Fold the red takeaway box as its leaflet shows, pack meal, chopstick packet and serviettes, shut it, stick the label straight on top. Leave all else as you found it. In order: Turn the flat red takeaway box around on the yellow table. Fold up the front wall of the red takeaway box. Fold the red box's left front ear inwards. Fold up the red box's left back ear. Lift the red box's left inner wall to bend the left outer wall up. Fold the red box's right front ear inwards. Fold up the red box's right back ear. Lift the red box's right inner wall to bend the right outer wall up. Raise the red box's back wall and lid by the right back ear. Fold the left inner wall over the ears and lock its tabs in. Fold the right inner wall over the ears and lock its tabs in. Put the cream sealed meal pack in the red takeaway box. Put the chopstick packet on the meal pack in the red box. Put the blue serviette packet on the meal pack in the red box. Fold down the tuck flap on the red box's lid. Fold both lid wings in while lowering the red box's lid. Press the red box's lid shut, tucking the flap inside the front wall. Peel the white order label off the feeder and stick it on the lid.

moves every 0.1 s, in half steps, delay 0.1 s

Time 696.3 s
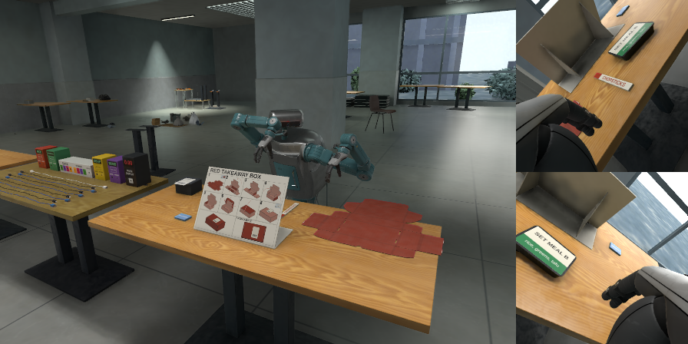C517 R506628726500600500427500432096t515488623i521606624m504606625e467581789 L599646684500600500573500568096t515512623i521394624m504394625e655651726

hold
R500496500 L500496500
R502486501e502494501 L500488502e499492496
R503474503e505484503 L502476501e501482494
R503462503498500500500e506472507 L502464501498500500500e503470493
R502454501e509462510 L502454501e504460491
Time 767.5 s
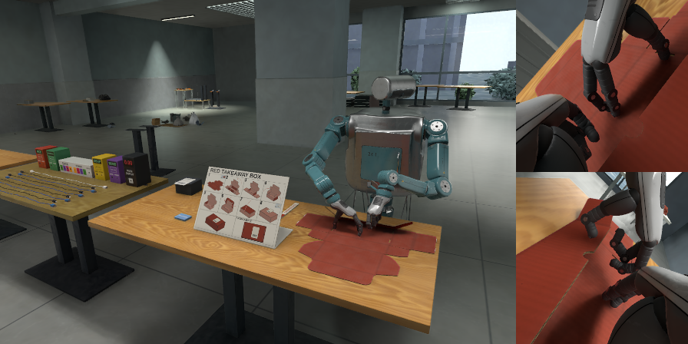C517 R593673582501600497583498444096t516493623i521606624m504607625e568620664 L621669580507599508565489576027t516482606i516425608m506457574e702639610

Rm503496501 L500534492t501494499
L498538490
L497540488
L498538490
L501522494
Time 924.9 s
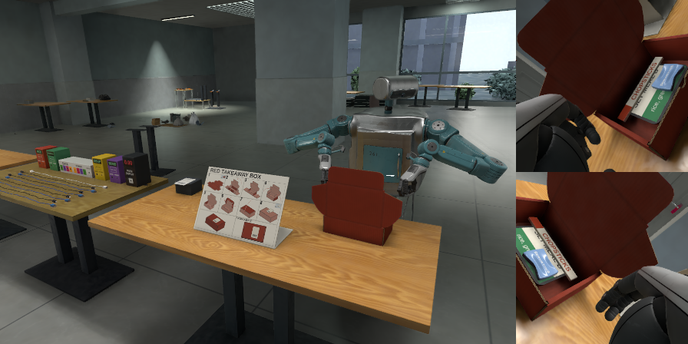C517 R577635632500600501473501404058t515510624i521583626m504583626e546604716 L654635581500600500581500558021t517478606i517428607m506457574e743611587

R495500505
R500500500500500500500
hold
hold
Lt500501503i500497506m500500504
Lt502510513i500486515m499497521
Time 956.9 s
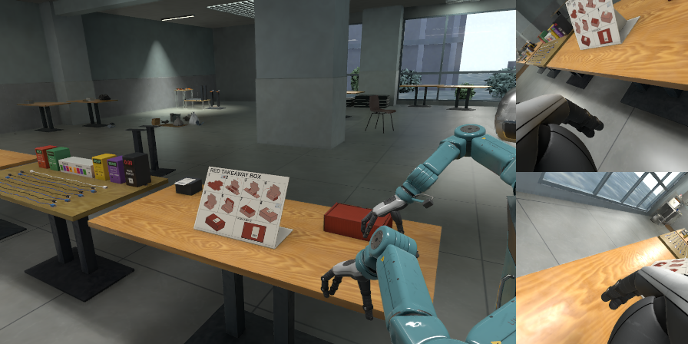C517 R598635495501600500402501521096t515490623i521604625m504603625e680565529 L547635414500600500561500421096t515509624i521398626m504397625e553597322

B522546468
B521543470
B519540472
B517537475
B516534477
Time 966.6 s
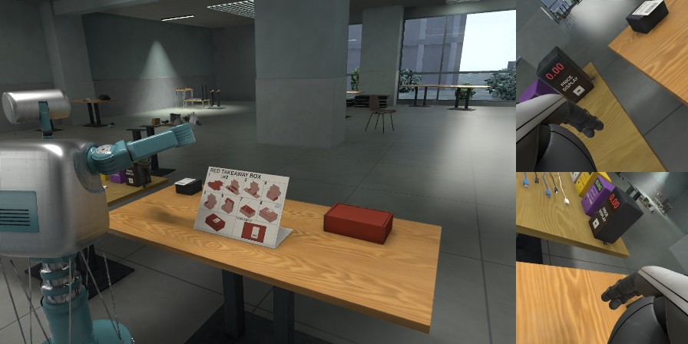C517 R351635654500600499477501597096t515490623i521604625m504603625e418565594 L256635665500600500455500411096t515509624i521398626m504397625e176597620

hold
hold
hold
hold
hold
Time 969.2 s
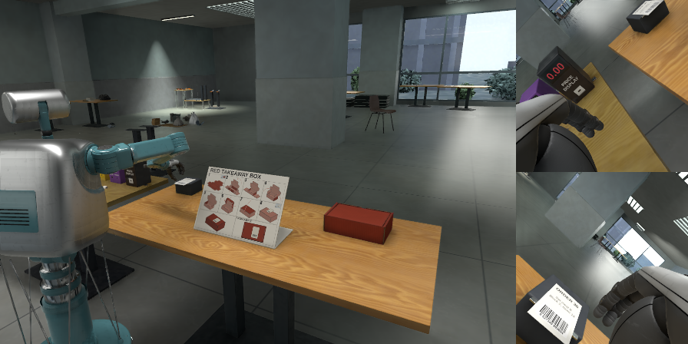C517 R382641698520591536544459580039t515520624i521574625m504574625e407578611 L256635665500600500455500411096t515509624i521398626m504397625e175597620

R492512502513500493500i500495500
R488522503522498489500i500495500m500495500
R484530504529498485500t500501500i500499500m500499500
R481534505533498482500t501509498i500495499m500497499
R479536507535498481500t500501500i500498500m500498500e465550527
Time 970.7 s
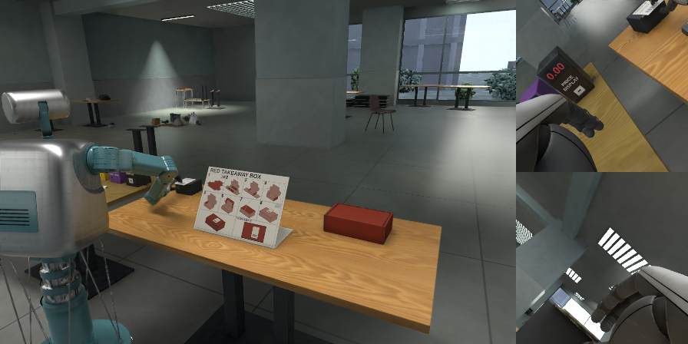C517 R379657708540548578522412542023t515528624i521566625m504566625e389608619 L256635665500600500455500411096t515509624i521398626m504397625e175597620

R504498507
hold
hold
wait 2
Rt500504500i500498500m500497500
Rt500506500i500496500m500495500
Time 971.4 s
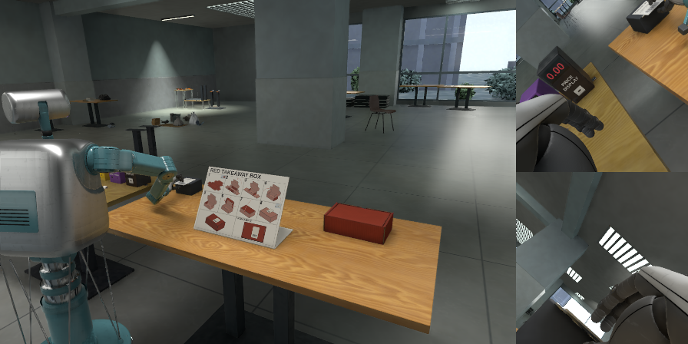C517 R380657710540548578522412543023t515528624i521566625m504566625e388608620 L256635665500600500455500411096t515509624i521398626m504397625e175597620

Ri500496500m500495500
Rt500505500i500496500m500495500
Rt500504500i500496500m500495500
Rt500504500i500496500m500495500
Rt500504500i500496500m500495500
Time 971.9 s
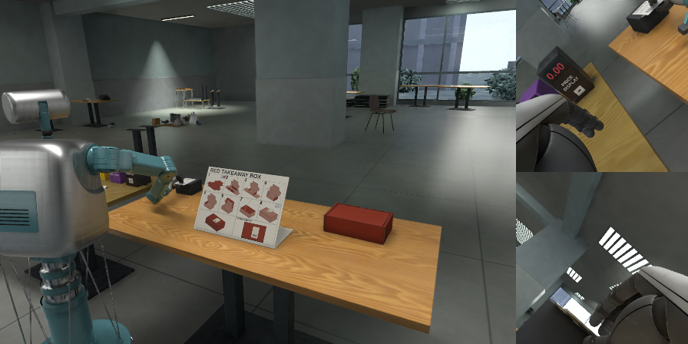C517 R380657710540548578522412543009t515535624i521560625m504558625e388608620 L256635665500600500455500411096t515509624i521398626m504397625e175597620

Rt500504500i500495500m500495500
Rt500504500i500495500m500495500
Rt501500500i500495500m500499500
Rt500501499i500496500m500498499
Rt501510497i500495498m500495498
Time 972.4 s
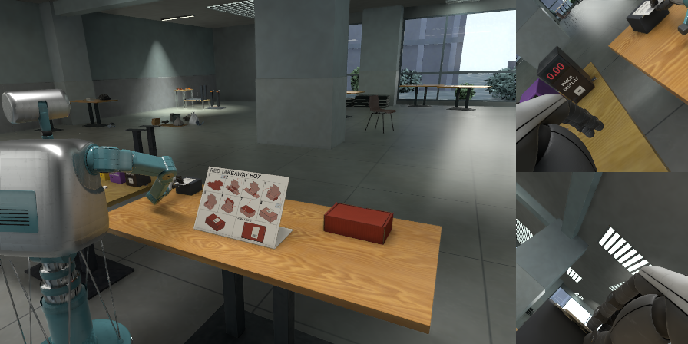C517 R380657710540548578522412543001t515537625i521554626m504554626e388608620 L256635665500600500455500411096t515509624i521398626m504397625e175597620

Rt502520493i499491496m500493497
Rt503525489i499487493m500491495
Rt503522490m501490494
hold
R500506500t502519492m501489495
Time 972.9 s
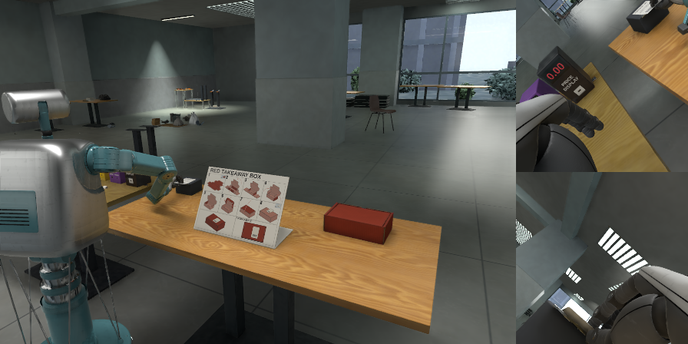C517 R380657710541547578521412542000t515542623i521553625m504554626e388608620 L256635665500600500455500411096t515509624i521398626m504397625e175597620

hold
hold
hold
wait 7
R499502496
R497498495
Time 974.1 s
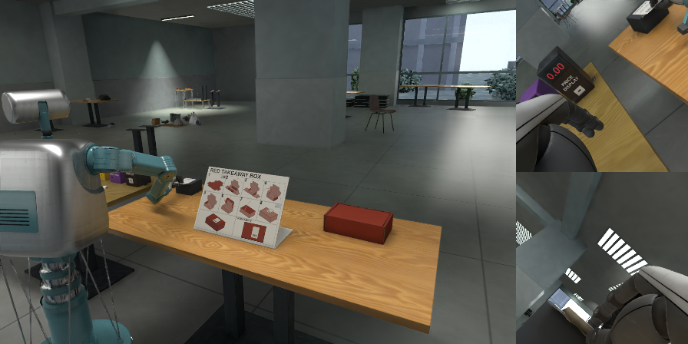C517 R380657710541547578521412542000t515542623i521553625m504554626e388608620 L256635665500600500455500411096t515509624i521398626m504397625e175597620

R493492489
R490484482
R486476477
R489470478
R488466476e518474498
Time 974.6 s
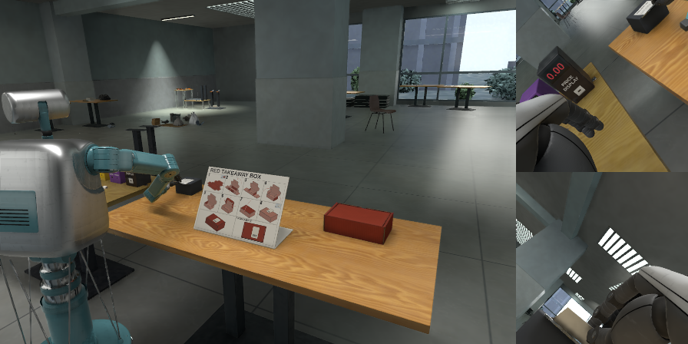C517 R378652707540548578522412543000t515544623i521553625m504552626e391605619 L256635665500600500455500411096t515509624i521398626m504397625e175597620

R488462476502500500500t502516493i498486494m501491495e516472498
R491450480505500497500t501510496i499490496m501493496e516472498
R490442486509500496500i499490496e518474496
R483436488511496495500e522486489
R470438485513490495500m501494497e520490487
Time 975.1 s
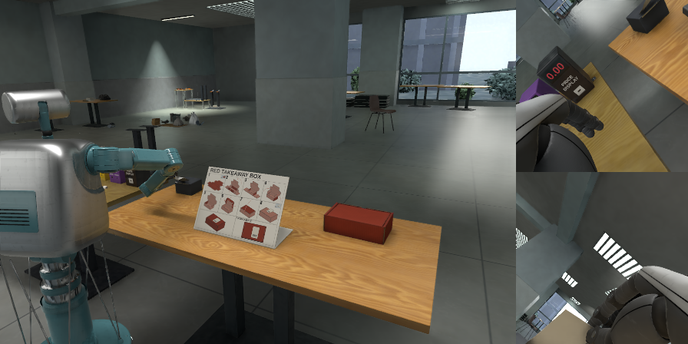C517 R375640702541543580520410539000t516543623i521553625m504551625e396598618 L256635665500600500455500411096t515509624i521398626m504397625e175597620

R448456473511480495500t500512495m501494496
R424478465507472496500t500511496e508502492
R408492458504466499500t500513495i499489495e506514490
R401496454502464500500t500515493i499488494m500493496e499512496
R401498454502462500500t501518492i499486494m500492496e493506504
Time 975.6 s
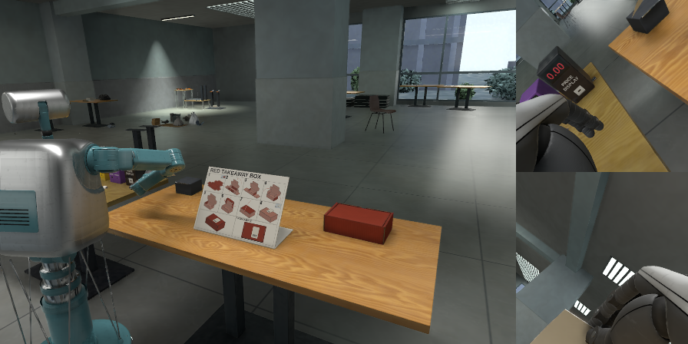C517 R357631693522537590509407536000t516543623i521552625m505551625e400598615 L256635665500600500455500411096t515509624i521398626m504397625e175597620

R405500457504464499500i499487494e488504509
R424500465502470500500e488502509
R444498474502478500500t500514494i499488494m501493496e490502509
R470498487t500512496i500490496m501494497
R489500496500496500500t500511496i500491496
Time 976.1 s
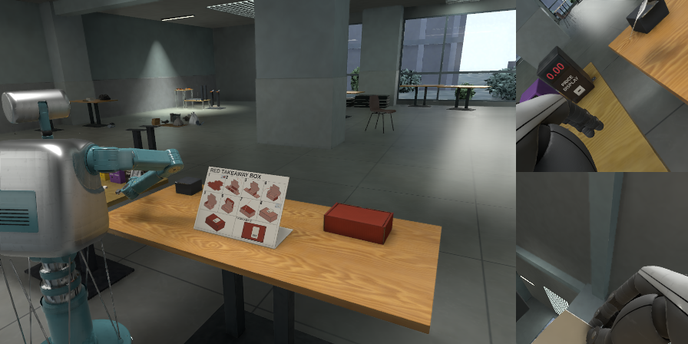C517 R336631684499535594499406535000t515543623i520552624m504551625e397599617 L256635665500600500455500411096t515509624i521398626m504397625e175597620

Rm500495497
R502500501
hold
hold
R500500500
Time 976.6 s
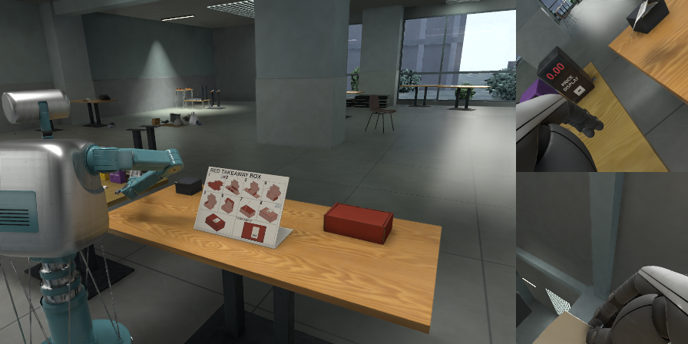C517 R335631684498535594499406535000t515543623i520552624m504551625e397599617 L256635665500600500455500411096t515509624i521398626m504397625e175597621

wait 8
B497498502
B491494505
B484489509
B478484512
Rt499511496 B472480516
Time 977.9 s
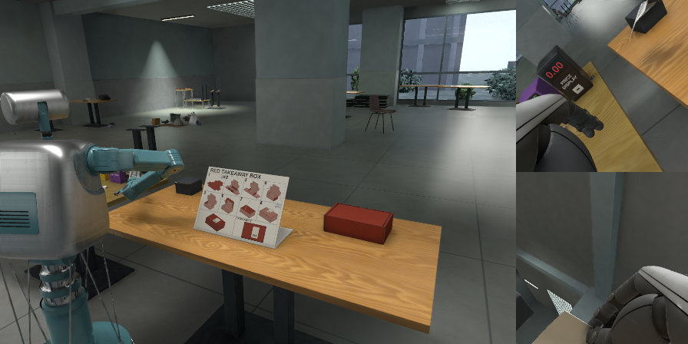C517 R335631680496535594498406535000t515543623i520552624m504551625e398599615 L256635659500600500456500410096t515509624i521398626m504397625e176597615

B467477519
B462474522
B458470524
B454467527
B450464529
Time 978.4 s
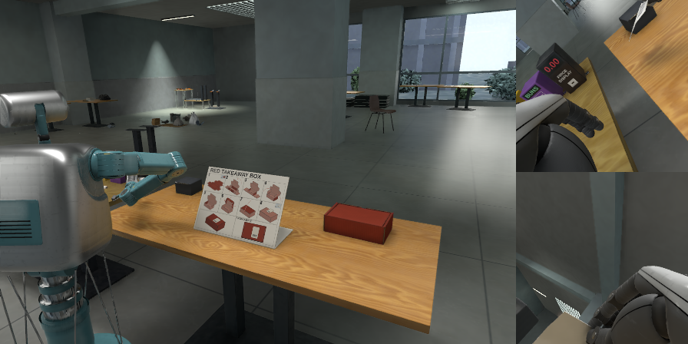C517 R336631661489535593495406535000t515543623i520552624m504551625e404599603 L259635635500600500464500407096t515509624i521398626m504397625e183597586

B447462530
B445461531
B444460532
B444459533
B444459533
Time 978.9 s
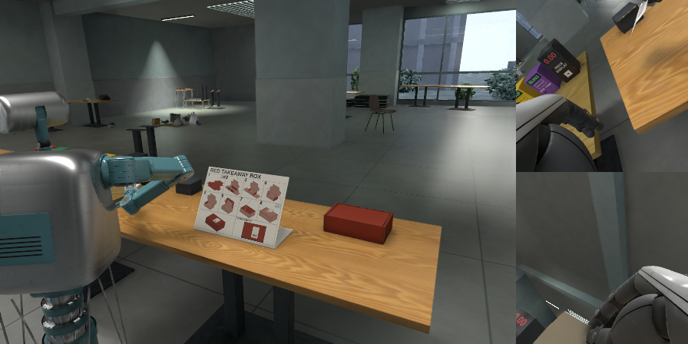C517 R341631634478535591491406534000t515543623i520552624m504551625e415599585 L267635598500600500475500403096t515509624i521398626m504397625e197597542

B444459533
B445460532
B447462531
B449464530
B452466528
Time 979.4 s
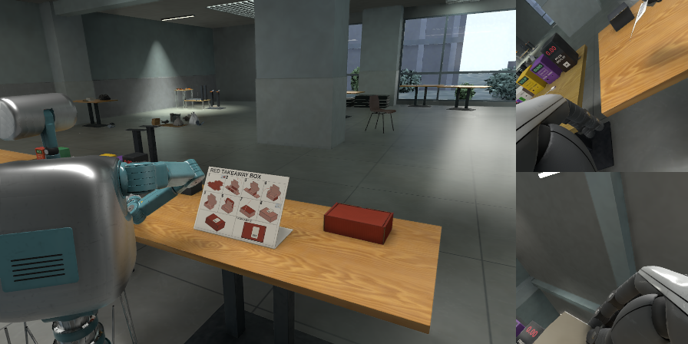C517 R349631608467535588487406533000t515543623i520552624m504551625e428599567 L280635563500600500487500401096t515509624i521398626m504397625e217597498

B456469525
B461472522
B466475520
B471479517
B477484513
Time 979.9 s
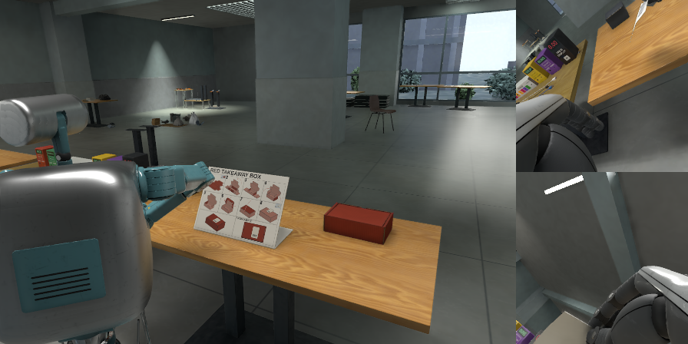C517 R357631589459535584484406531000t515543623i520552624m504551625e440599556 L292635539500600500496500400096t515509624i521398626m504397625e237597467

B483488510
B488493507
Rt498511496i500490496m501495498 B494497503
B498498501
B497496501
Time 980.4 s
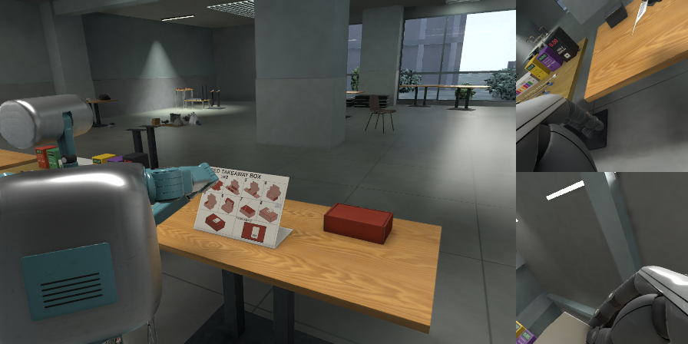C517 R359630584457535583484406531000t515543624i521552624m504552625e444599551 L296635531500600500499500400096t515509624i521398626m504397625e244597456

B493493502
Rm500493497 B488490503
B484487505
B481484506
Rt499512495 B479480507
